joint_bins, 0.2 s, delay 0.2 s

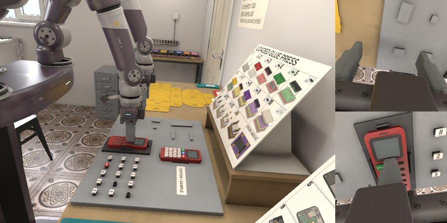R joints -28 34 29 98 -1 19 29, 385 -16 889, 0 0 -100, 0 -100 0, 0. L joints 5 22 29 106 0 22 -5, 401 217 944, 1 0 -100, 0 -100 0, 94. Torso joints 760. Base. Camera 503 -679 1274, 0 92 -39, 100 3 7

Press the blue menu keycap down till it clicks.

129 117 127 136 128 132 127 0 128 127 128 129 128 127 128 255 128 128 128 128
